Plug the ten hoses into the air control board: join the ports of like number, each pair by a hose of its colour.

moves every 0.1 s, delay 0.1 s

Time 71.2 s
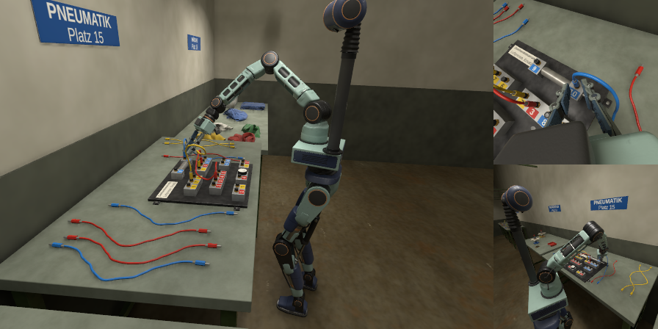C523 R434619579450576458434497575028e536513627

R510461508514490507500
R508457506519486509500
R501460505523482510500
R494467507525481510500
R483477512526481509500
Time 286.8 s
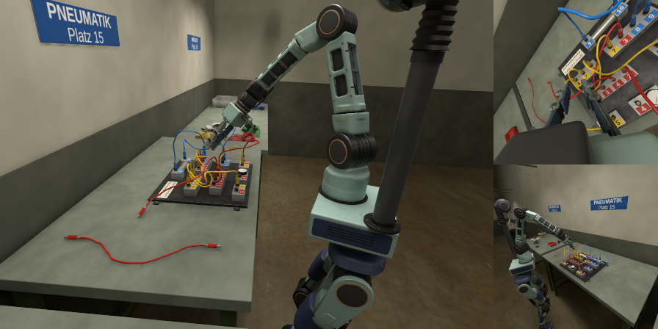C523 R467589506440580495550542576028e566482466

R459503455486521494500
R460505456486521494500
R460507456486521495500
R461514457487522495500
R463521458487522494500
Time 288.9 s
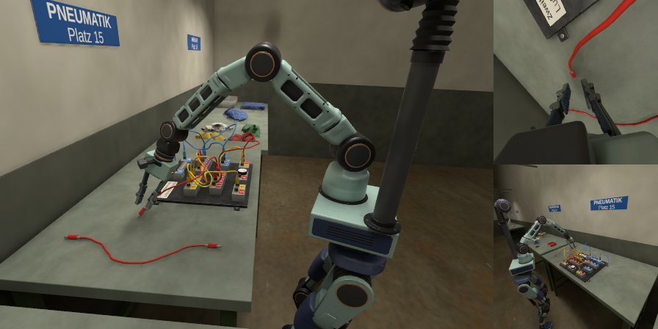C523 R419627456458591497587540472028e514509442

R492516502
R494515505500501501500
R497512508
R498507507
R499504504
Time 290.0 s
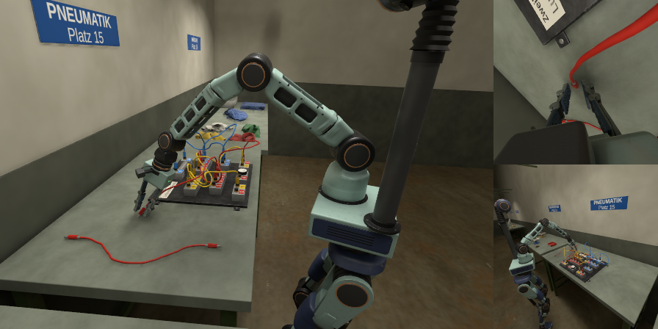C523 R416635459457590498586540470026e510515444

hold
hold
hold
hold
hold
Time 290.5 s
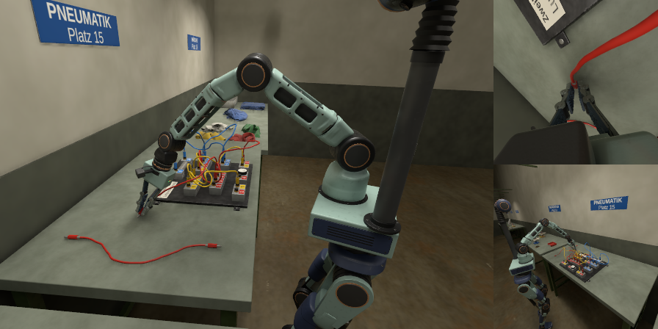C523 R416635459457590498586540470011e510515444

hold
hold
R500493500501499500500
R501484501501498500500
R505473503502494501500
R510463508504490502500
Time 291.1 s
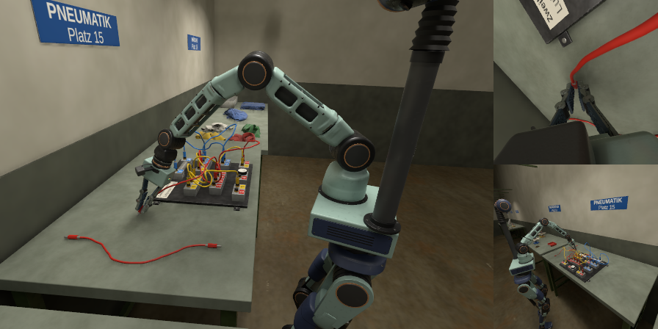C523 R416632460457590498587541472011e512513444

R518456515507485502500
R525454520508481502500
R530455524509479503500
R534456528510478503500
R536459529510478503500
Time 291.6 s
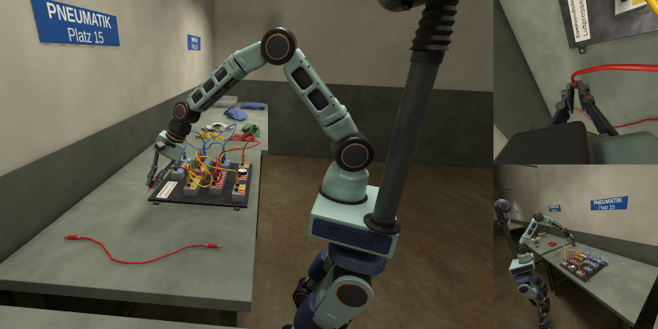C523 R429606469453588497588548509011e534493453

R536463529510478503500
R539470532510478503500
R543479535511478504500
R546490537511478504500
R546497538511479504500
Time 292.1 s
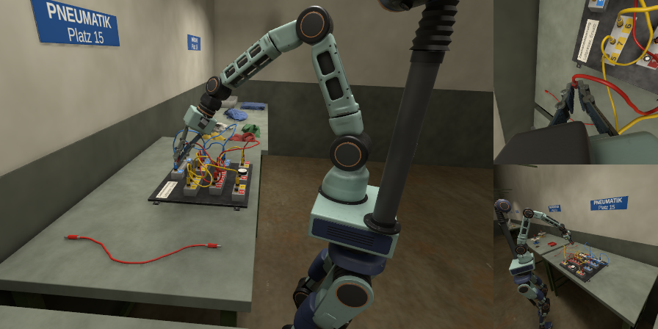C523 R451590486448585495571547552011e557483460

R548500539511479504500
R549500539512479504500
R548500539512479504500
R547501539512479504500
R548501540513479504500
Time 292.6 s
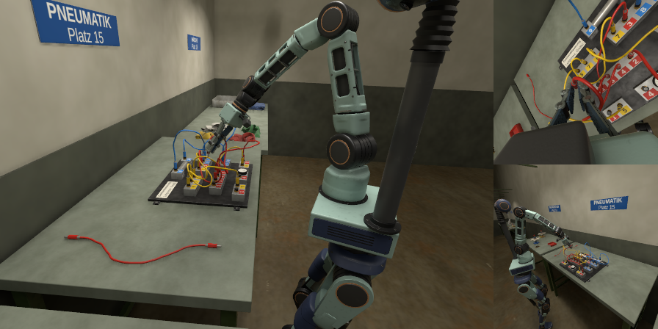C523 R478590507444582492541536584011e570480465

R548500539513480505500
R544503535513480505500
R537510530514480505500
R525523521514481505500
R516535513513481505500
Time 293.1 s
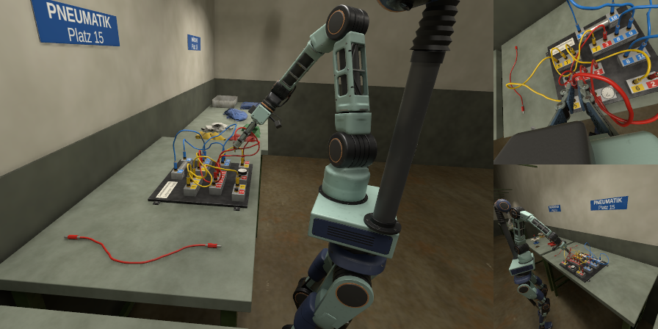C523 R500591524440579491508517598011e576482470

R507541506511485504500
R503542502509489503500
R501532500506493501500
R500522500503497500500
R500513500501499500500
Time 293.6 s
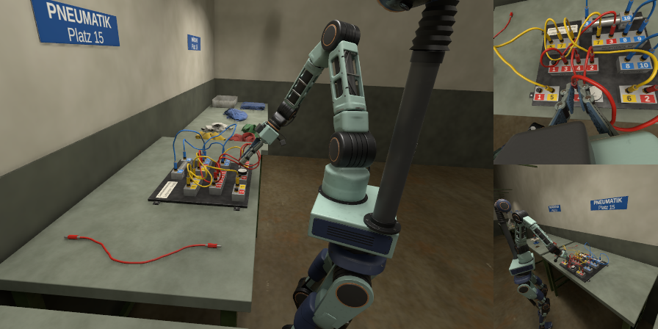C523 R505611527437577489482499598011e578490488

R500507499
hold
hold
hold
R499504501
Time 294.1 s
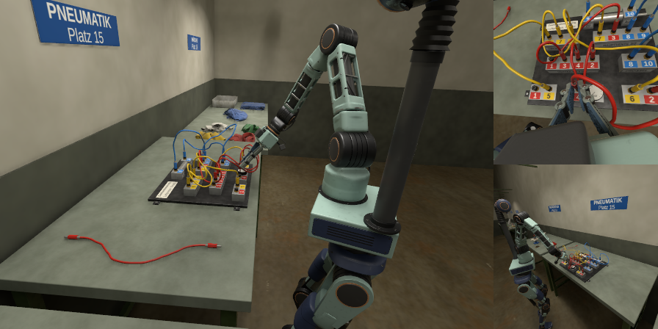C523 R505615527437577489481498598011e578491491

R499507502500500501500
R499508501
R500507500
R500507500
R500507500
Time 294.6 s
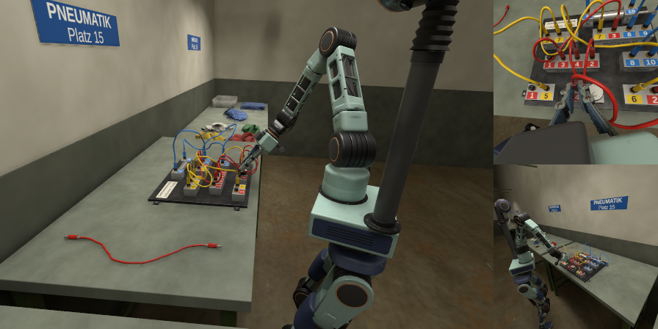C523 R505619528436576489481498598011e578494494

R500506500
R500505500
R500505500500500499500
R500505500
R500505500
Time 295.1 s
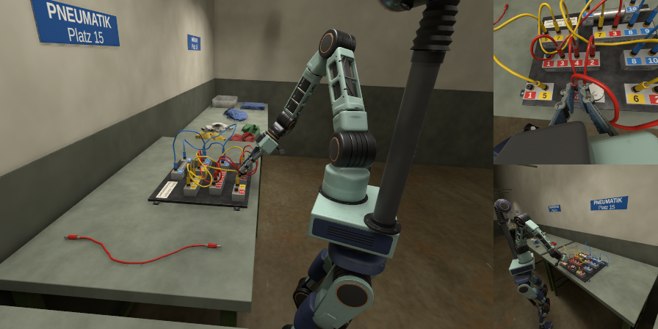C523 R505621528436576489481498598011e578495495

hold
hold
R499509500501500498500
R499514500
R499516501500500498500
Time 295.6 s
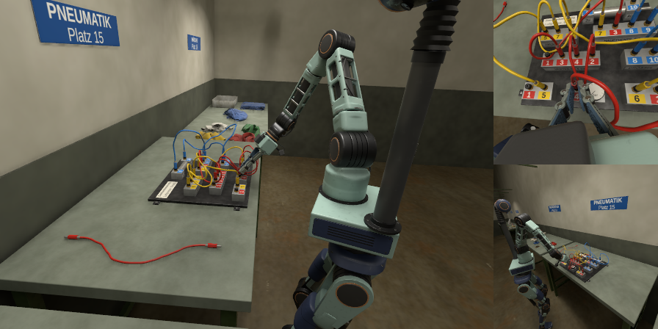C523 R505622527436577490481497598010e578496496

R499519501
R499519501
R499519501499501496500
R499519501
hold
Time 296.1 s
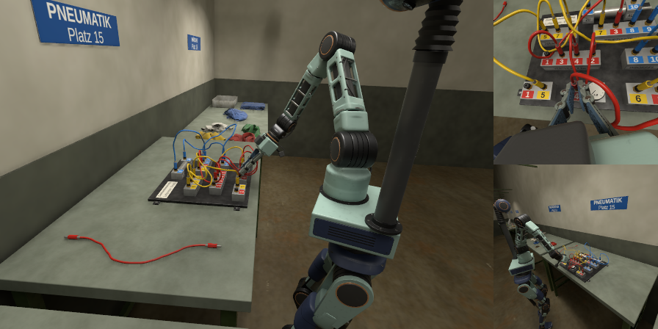C523 R505623527436576490481497598010e579497498

R500512501500500497500
R500504501499500498500e496499498
R500500501499500499500e496498497
R500498501e498498498
Re499498499
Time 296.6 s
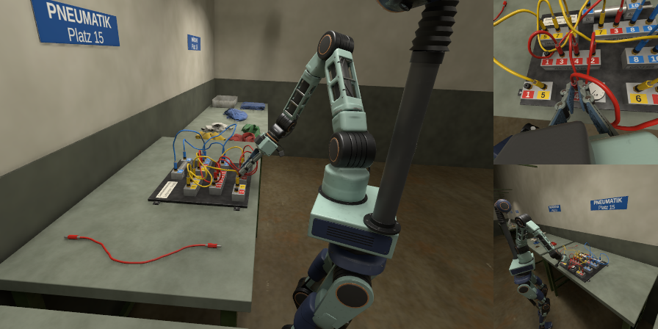C523 R504623527437577489481498598010e578496496

R500498501500500501500
hold
hold
R500498501500500500517
hold
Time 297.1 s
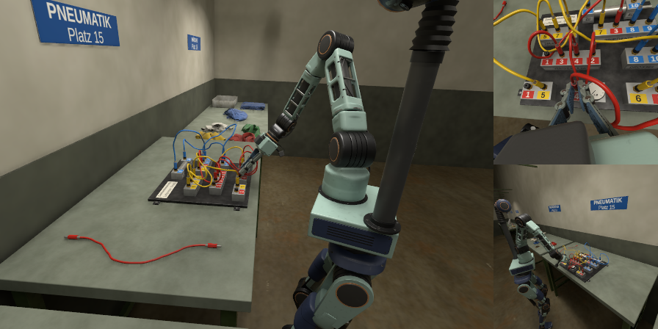C523 R504623527437577489481498598010e578496496

hold
R500498502500500501500
hold
hold
hold
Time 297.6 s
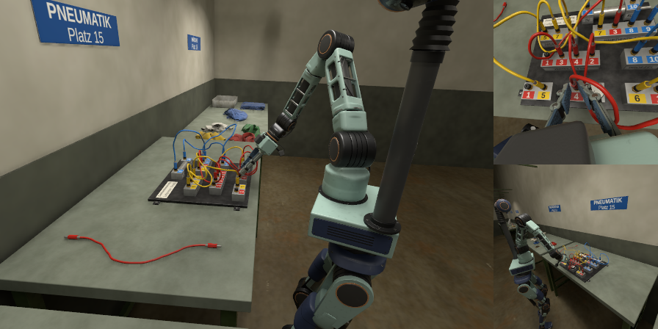C523 R505622528436576489481498598026e578496496

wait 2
R503497500
R506493501
R512485503
R516478504500500499500
R518470502499500497500
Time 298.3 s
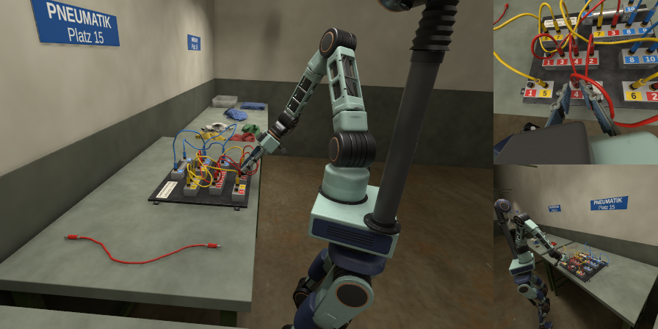C523 R508617529436576490481498598028e580491491

R517465500499500493500
R511460495500501487500
R503461487500502481500
R492463477500502475500
R484467468500502471500
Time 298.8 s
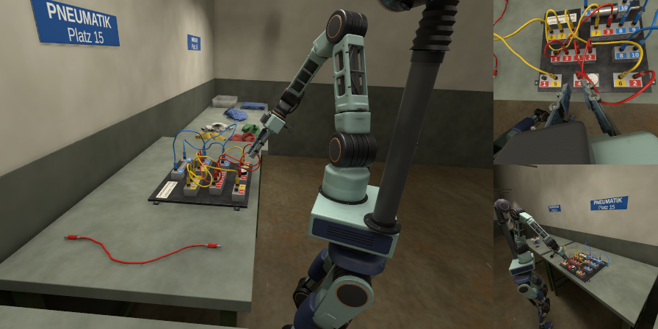C523 R514597525455589490484503599028e575481467

R479472461501503470500
R476476455501504470500
R475481450502504472500
R476488446502503474500
R478495443502502477500
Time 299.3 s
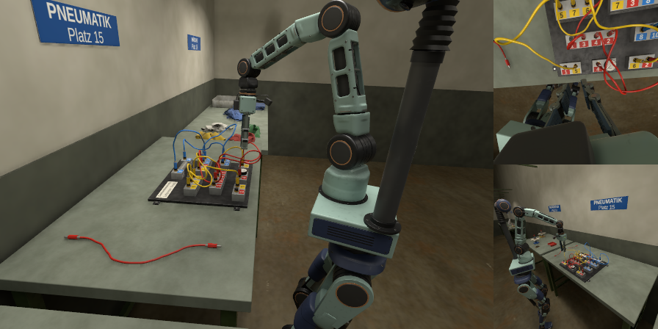C523 R503584504502600492493508599028e566480461

R480501442502502479500
R482508442501502481500
R483515443501502482500
R485521445502502483500
R486525446502502484500
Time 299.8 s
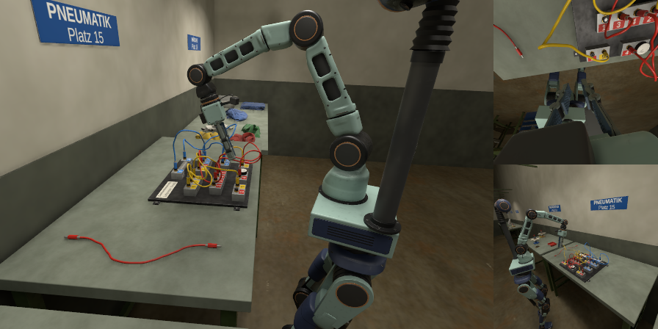C523 R492586473540591494500507600028e543489461

R487529447501502485500
R486532449501502486500
R486534451502502487500
R486537452502501489500
R486539454501501490500
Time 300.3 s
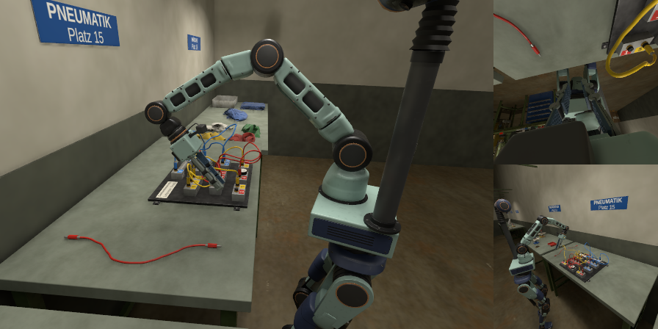C523 R483602445565576495504502600028e516509454

R487540458501501492500
R489539465501501494500
R492536472500501495500
R495530482
R497524491
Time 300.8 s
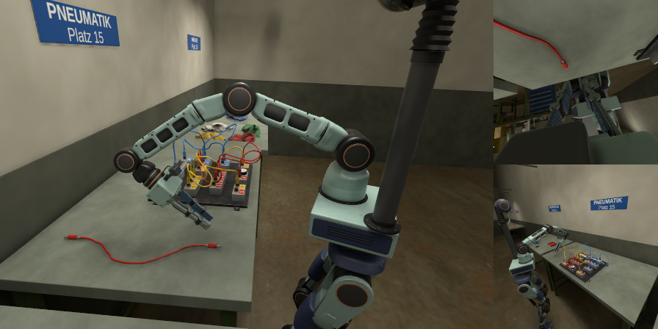C523 R476625423577564496506499600028e498540441

R499514498500500500500
R500508500500500500500
R499503500
hold
hold
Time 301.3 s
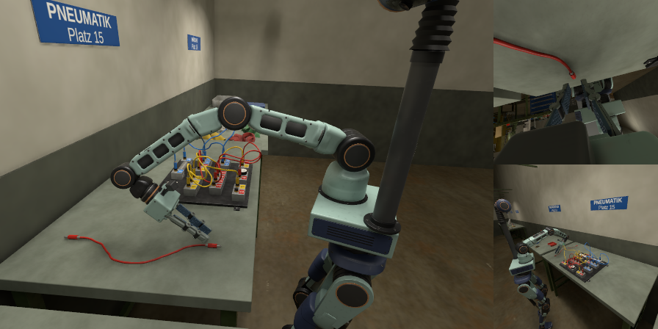C523 R476630422577564496506499600028e497544441

R500500500
R501500500
R504502499
R507505499500500501500
R510508498499499501500
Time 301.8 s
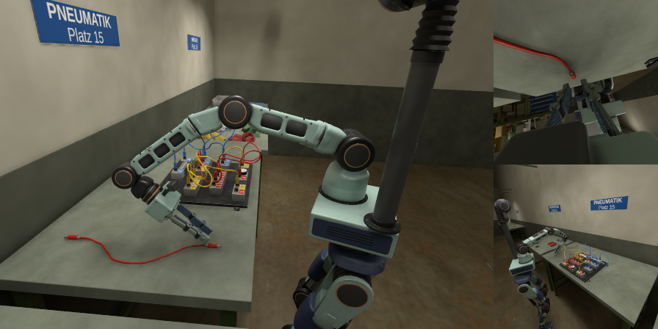C523 R477631421577564496506499600028e497543441

R511511498
R507512499
R502512500500500501500
R500509500
R500506499
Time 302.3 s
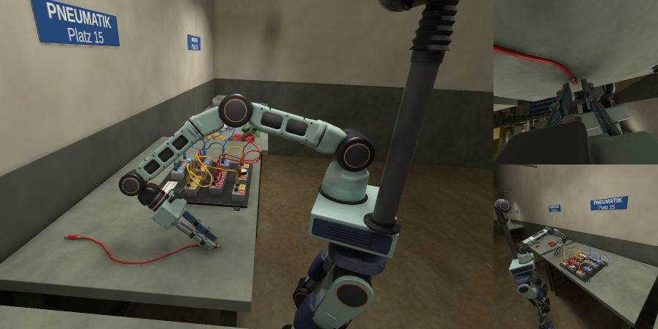C523 R480637421576565496505500600028e497542441

hold
R500501500
hold
hold
R500500500500500500472
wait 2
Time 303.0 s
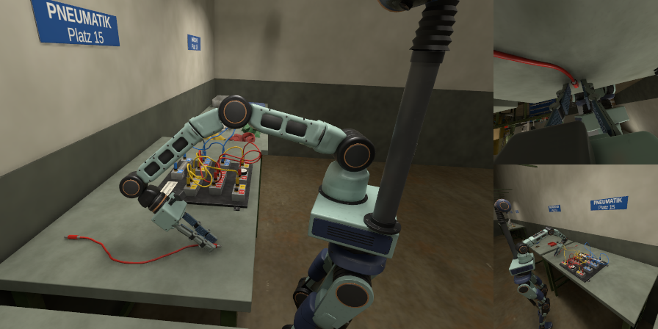C523 R480638421576565496505500600026e497543441

hold
hold
hold
hold
hold
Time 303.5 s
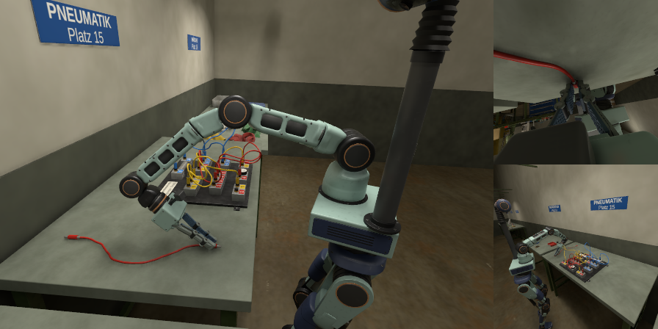C523 R480638421576565496505500600012e497543441

hold
hold
R500493500501500500500
R500484500502501501500e504487504
R501471502505502505500
R501459505509503508500
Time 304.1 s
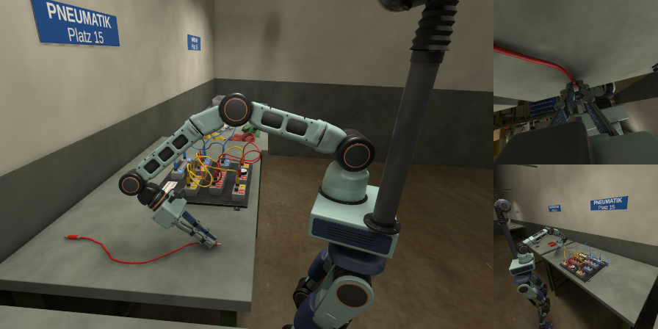C523 R480633421575566497506498600012e500536442

R501449509514505512500
R500444513516507515500
R500442519517508518500
R499445524518509518500
R497447530518510519500
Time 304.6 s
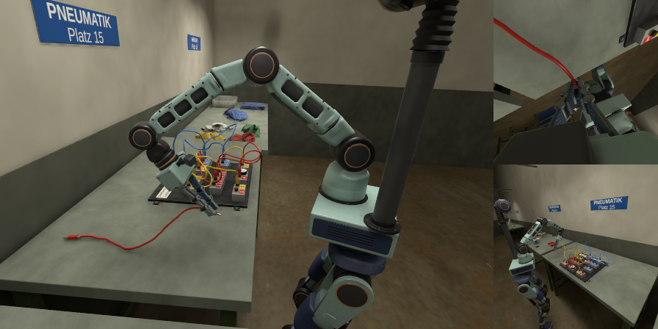C523 R481608427557582509519476595012e515508440

R496451535517510520500
R495457541516510521500
R494465546515510521500
R494476551514511522500
R494487556513511523500
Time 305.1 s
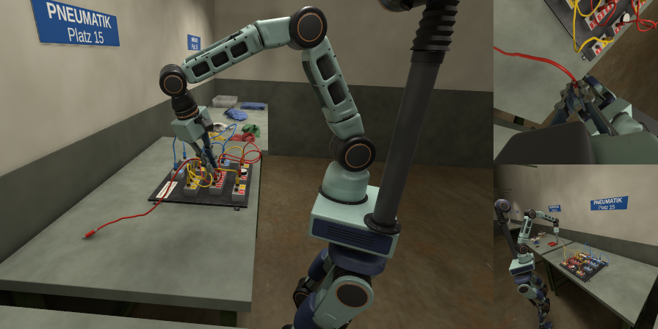C523 R479581450524592530553462576012e546485439

R495496559512511525500
R495504560511511525500
R495510562511511526500
R495514559510510525500
R496515552507508523500
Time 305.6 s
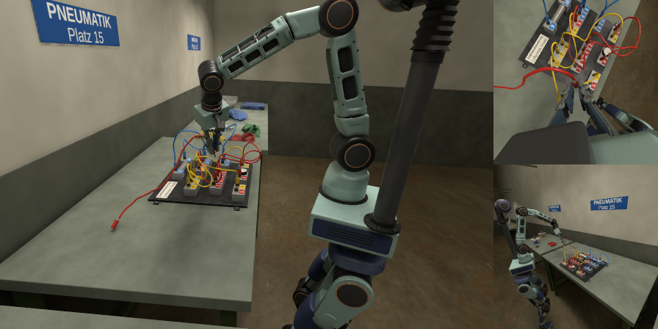C523 R477582483490587549582479553012e561479442

R496515545506507521500
R497511531504505515500
R498507518502503509500
R499503509501501504500
R500502503
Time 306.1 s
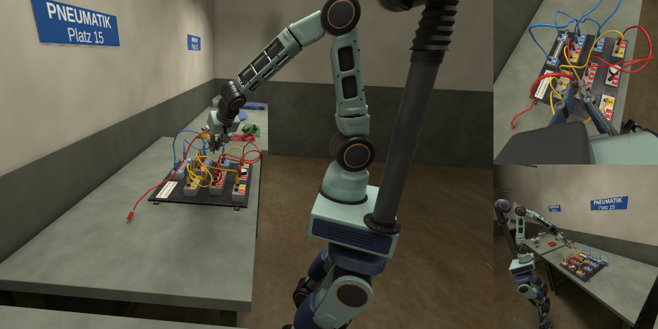C523 R476588501473577558590499544012e562479443

hold
hold
R500507500
R500515500
R499528500
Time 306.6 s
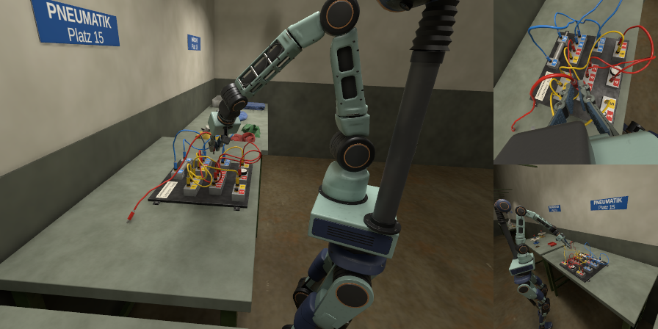C523 R476589501472577558590499544012e561479443

R499538499
R499544498
R499540499
R500532499
R501522500
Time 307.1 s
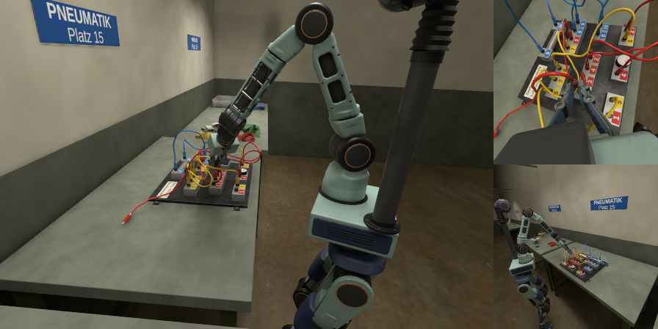C523 R476610501472576558590499544012e542487442

R501513500
R500506500
R500503500
hold
hold
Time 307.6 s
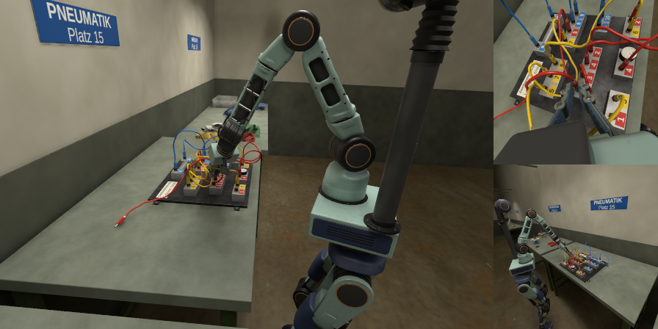C523 R476616501472576558590499544012e539489441

hold
hold
hold
R500501499501500502500
R501503498502500503500
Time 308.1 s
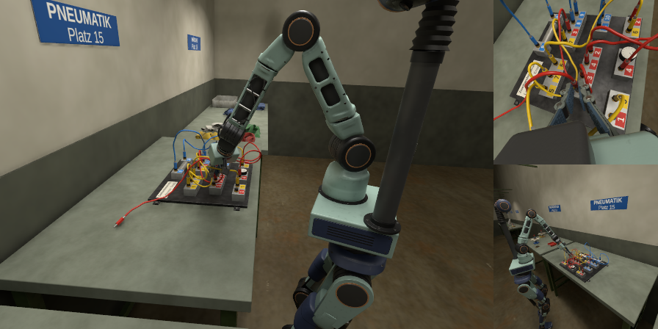C523 R476616501472576558590499544012e539489441

R501505498
R501506499
R500507500
R500507500
R500506500
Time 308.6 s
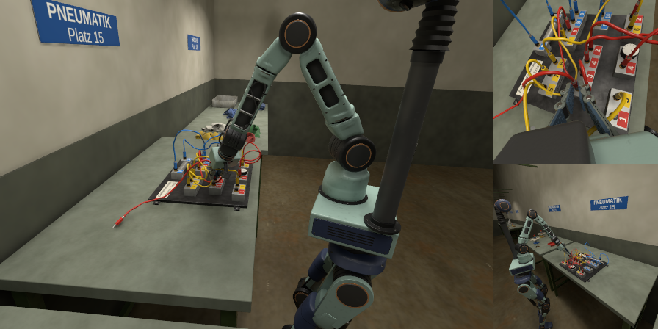C523 R476619501470575560590501544012e536490440

R500504501499500500500
R500504500
R500504500
hold
R499503500499500499500
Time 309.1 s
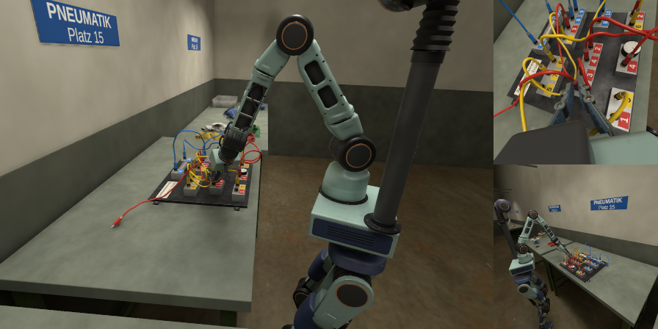C523 R476620501470575559590501544012e534491441

hold
hold
hold
R500507500
R500511500
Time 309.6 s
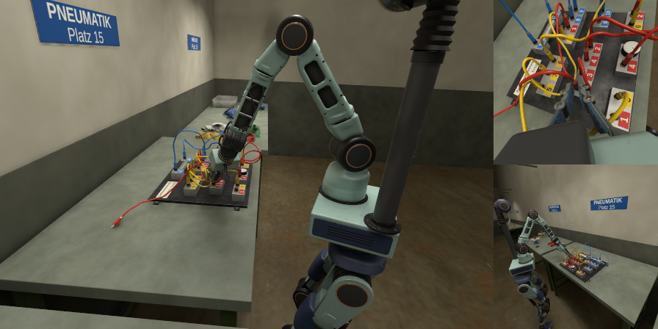C523 R476620501471575559590501543012e534491441

R500513500498500499500
R499514501
R499517501
R499519500497499498500
R499517500
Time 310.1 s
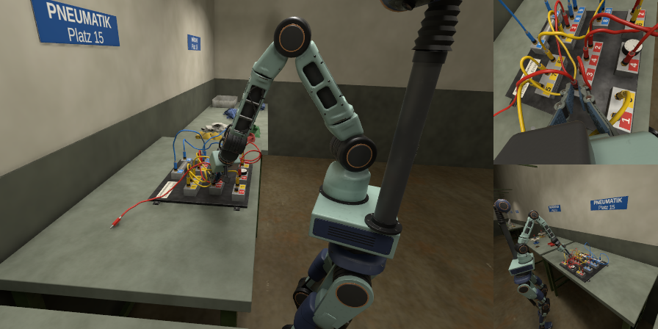C523 R476623501470574560590501543012e532493441

R500516500
hold
R499515500
R500508500497500498500
R500501500499500499500
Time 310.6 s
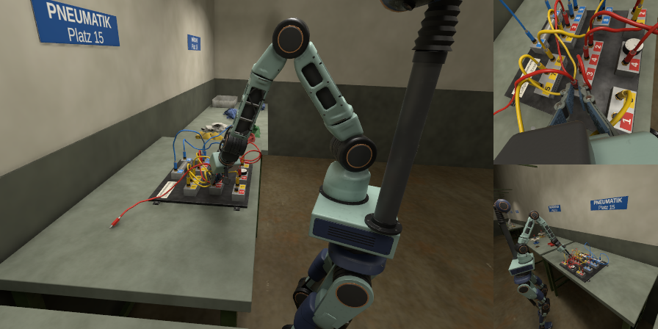C523 R476623501470574560590501544012e532493441

R500497499
R500495499
hold
R500495499
hold
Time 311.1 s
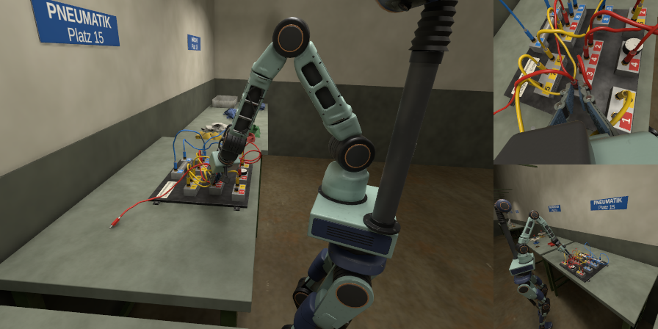C523 R476623501471575559590501544012e533492441

hold
R500495499501500501516
hold
R500496499501500500500
hold
hold
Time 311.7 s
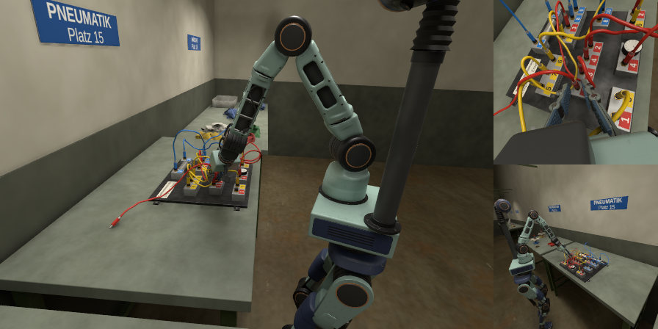C523 R476621501470575560590501544028e534492441

hold
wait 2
R501497498
R502492496
R503485494
R504479493
